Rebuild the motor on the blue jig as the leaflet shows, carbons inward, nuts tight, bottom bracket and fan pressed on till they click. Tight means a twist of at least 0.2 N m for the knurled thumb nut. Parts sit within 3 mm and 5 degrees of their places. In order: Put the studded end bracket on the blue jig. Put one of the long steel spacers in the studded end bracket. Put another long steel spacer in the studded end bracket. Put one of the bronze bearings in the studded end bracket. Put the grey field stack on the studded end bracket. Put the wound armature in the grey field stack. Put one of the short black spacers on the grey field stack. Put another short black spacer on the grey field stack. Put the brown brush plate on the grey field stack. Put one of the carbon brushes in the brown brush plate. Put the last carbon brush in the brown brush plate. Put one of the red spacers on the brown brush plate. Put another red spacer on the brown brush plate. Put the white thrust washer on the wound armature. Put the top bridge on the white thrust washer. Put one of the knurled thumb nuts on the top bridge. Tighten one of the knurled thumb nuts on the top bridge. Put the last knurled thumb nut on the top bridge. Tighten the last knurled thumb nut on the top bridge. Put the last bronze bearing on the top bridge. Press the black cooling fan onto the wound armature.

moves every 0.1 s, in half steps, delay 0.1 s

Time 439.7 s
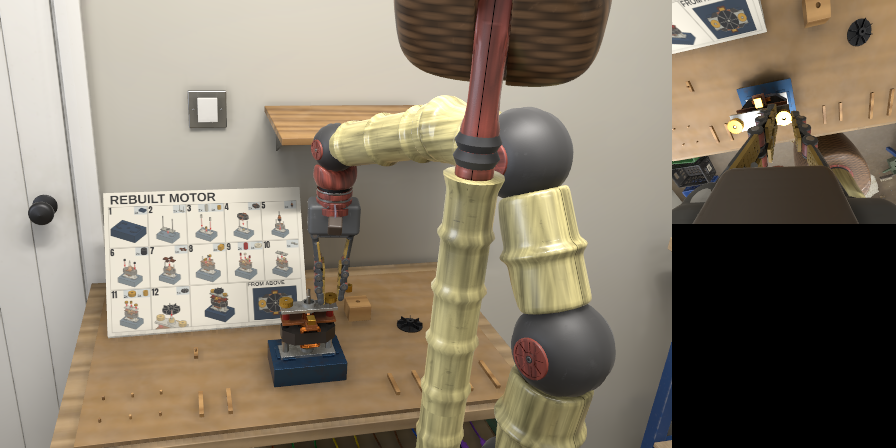C523 R511642515501600501599500484023e564547427

R504498495499618502500
R502498497499618502500
R502498497500620500500
R502498497502620501500
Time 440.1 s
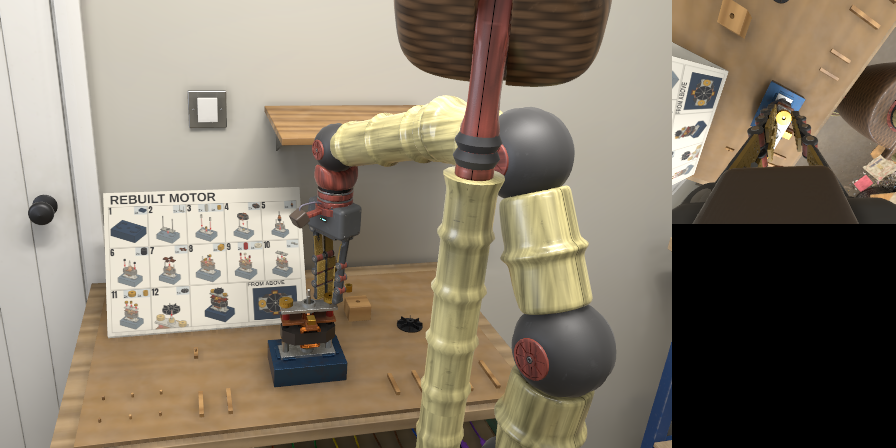C523 R511642515500600500559500419022e564547428

R502498497502618501500
R501498496502618501500
R501498496500620500500
R501498496499612502500
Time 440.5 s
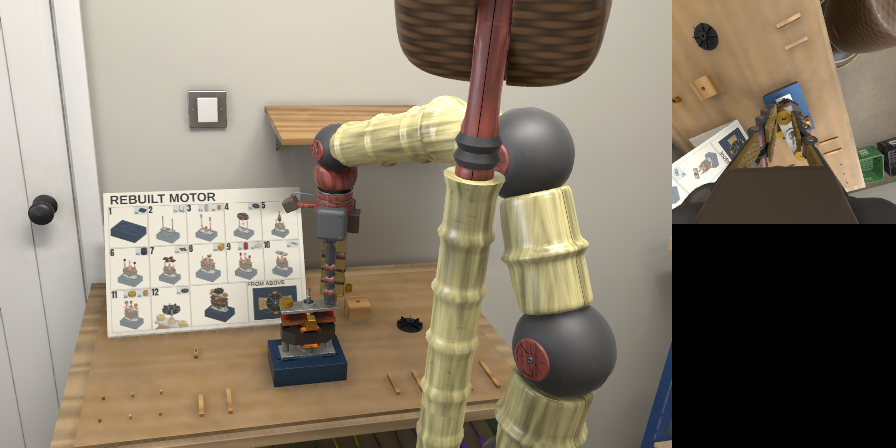C523 R511642515501600501475501403022e564547427

R502498497500570503500
hold
R502498497500504500500
hold
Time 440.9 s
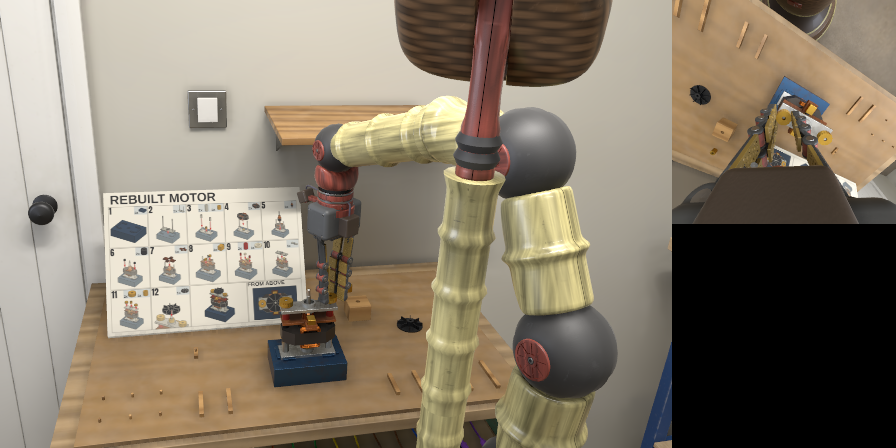C523 R511642515500600501429501430022e564547427

hold
R502498497500498500510
R502498497500498500508
hold
hold
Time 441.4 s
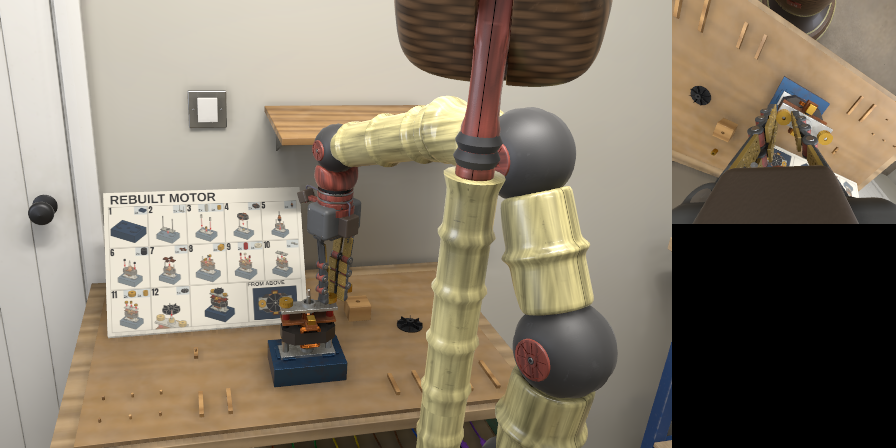C523 R511642515500600501428501430022e564547427

hold
R503496500
R503496500500492500500
R503496500498450499500
